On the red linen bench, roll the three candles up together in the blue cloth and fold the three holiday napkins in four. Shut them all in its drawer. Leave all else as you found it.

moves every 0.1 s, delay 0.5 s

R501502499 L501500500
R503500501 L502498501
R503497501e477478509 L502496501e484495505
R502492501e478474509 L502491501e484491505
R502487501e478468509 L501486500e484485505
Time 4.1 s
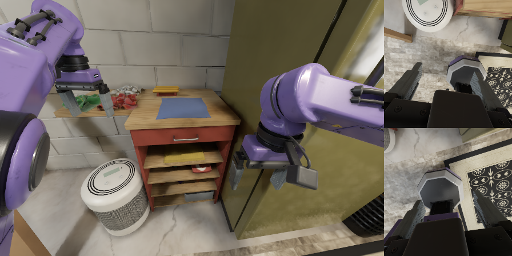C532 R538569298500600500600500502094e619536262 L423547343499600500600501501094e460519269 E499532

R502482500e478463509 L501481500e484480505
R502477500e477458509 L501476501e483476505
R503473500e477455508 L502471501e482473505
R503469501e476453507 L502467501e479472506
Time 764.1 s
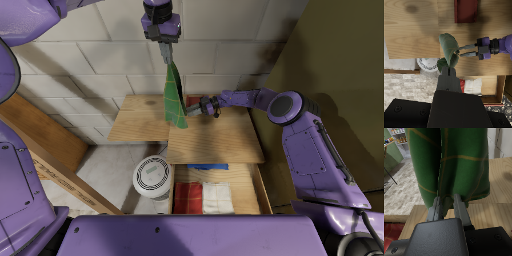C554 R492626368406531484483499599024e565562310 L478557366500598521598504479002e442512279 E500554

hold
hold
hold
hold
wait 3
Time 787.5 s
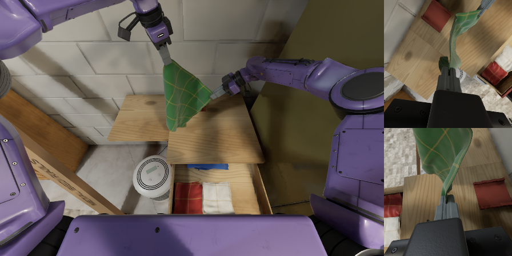C554 R524607378429570503500495600002e585542300 L476561371516596521544512411002e429517285 E500554

R520481501504502482500 L500510506504513493500
R518482501503502482500 L501511505505512492500
R517483501503502482500 L500513506505512492500
R516485501504502482500 L501514506505511492500
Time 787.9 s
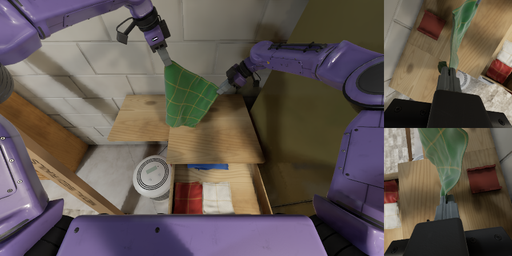C554 R532600378443582508501491600002e582533296 L476563373526594520529513405002e424520287 E500554

R515486500504502482500 L501515506504510492500
R514488500504503482500 L501518505504508491500e481518507
R512489500504503480500 L501522505504508491500e480521507
R511491500504504479500 L500527505504507490500
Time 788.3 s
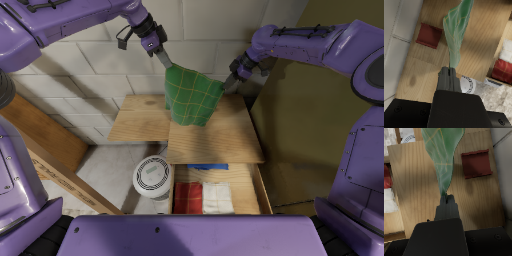C554 R538594379462591513501487599002e576525292 L476567375536591520515516402002e419523289 E500554

R510492500504505478500 L500530506504507490500
R508493500504505480500 L500530505503506490500
R507494500504504483500 L500527504503505492500
R506495500503502488500 L500519503502503494500
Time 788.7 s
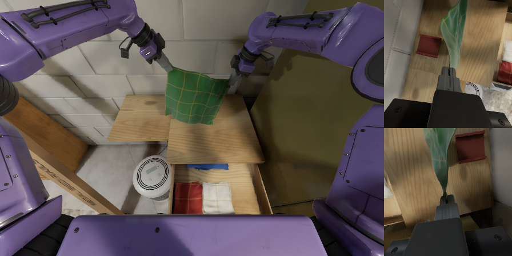C554 R544589379485597518500482598002e566519288 L476573377549585520505520402002e411530292 E500554

L501510501
R502499499
hold
hold
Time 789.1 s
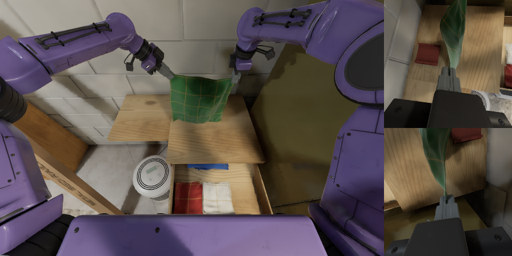C554 R547586379506597522500478597002e559517286 L477582379558579519501523403002e407536293 E500554

hold
hold
hold
hold
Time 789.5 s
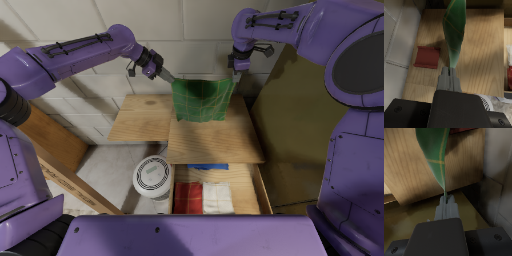C554 R548585379514596524500476597002e554516284 L477586379562576519500524403002e404540294 E500554

hold
hold
L500500500
hold
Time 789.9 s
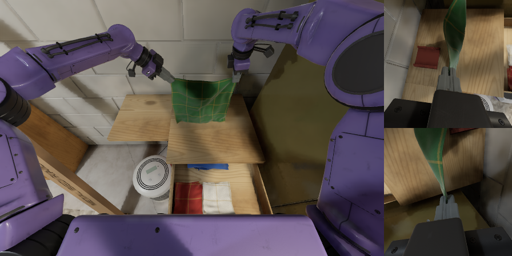C554 R548585379514596524500476597002e554516284 L476586379562576519500524403002e404540294 E500554

hold
hold
hold
hold
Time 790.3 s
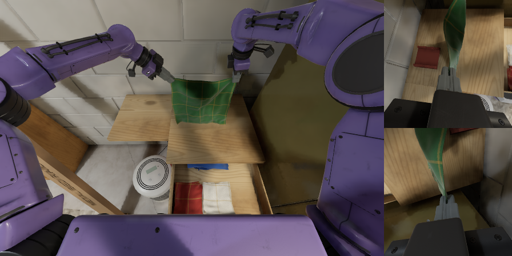C554 R548585379514596524500476597002e553516284 L476586379562576519500524403002e404539294 E500554

hold
hold
hold
hold
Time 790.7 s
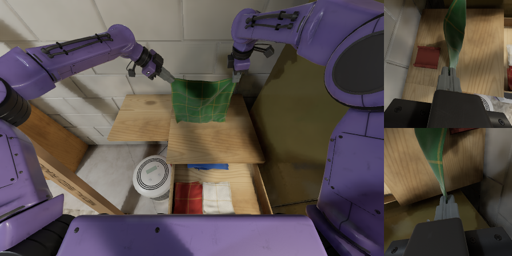C554 R548585379514596524500476597002e554516284 L476586379562576519500524403002e404540294 E500554

hold
hold
hold
hold
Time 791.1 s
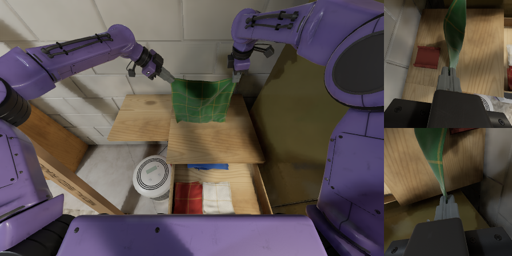C554 R548585379514596524500476597002e554516284 L476586379562576519500524403002e404540294 E500554

hold
hold
hold
hold
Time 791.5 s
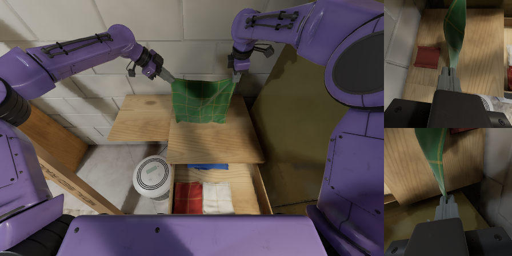C554 R548585379514596524500476597002e553516284 L476586379562576519500524403002e404540294 E500554

hold
hold
R504501499500502497500 L500501498
R507502496500503494500 L500502496
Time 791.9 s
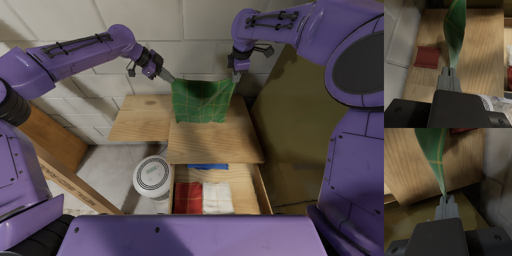C554 R548585379514596524500476597002e553516284 L476586379562576519500524403002e404540294 E500554

R507505491499503494500 L499505491
R504507485 L499508485498500500500
R502511478498501498500 L500511478497500500500
R501513473497500499500 L500514473497501500500
R500515472496500500500 L500515472497501500500
